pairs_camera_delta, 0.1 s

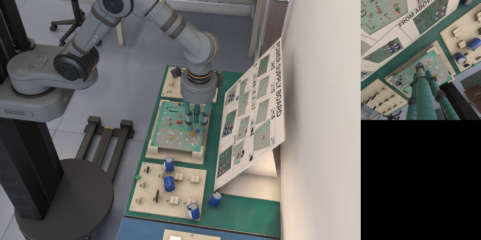R 49 15 1218, -1 67 74, -4 74 -67, 27. Base. Camera 1775, 0 -68 -73

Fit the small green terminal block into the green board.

position x=-7 y=+2 z=-5 rotation rx=-0.5 ry=+6.1 rz=+6.6 | base forward=+0 left=+0 turn_left=+0.0
